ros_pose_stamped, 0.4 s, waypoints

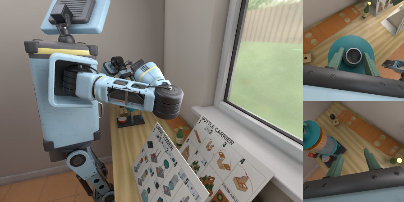R 389 -93 326, 49 41 -77, 64 -77 -1, 54. L 378 136 301, 27 -58 -77, -91 -42 0, 50. Base. Camera -50 -870 641, 46 79 -40, 86 -51 -1
right_pose: {position: {x: 0.3892, y: -0.0932, z: 0.3259}, orientation: {x: -0.884, y: -0.317, z: -0.321, w: 0.119}}
right_gripper: {position: 0.0536}
left_pose: {position: {x: 0.3783, y: 0.1357, z: 0.3007}, orientation: {x: 0.792, y: -0.506, z: 0.288, w: 0.181}}
left_gripper: {position: 0.0500}
base: {forward: 0.0000, left: 0.0000, turn_left: 0.000}

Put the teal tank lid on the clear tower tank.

right_pose: {position: {x: 0.3894, y: -0.0934, z: 0.3257}, orientation: {x: -0.884, y: -0.317, z: -0.321, w: 0.119}}
left_pose: {position: {x: 0.3789, y: 0.1362, z: 0.2969}, orientation: {x: 0.793, y: -0.506, z: 0.287, w: 0.181}}
left_gripper: {position: 0.0401}
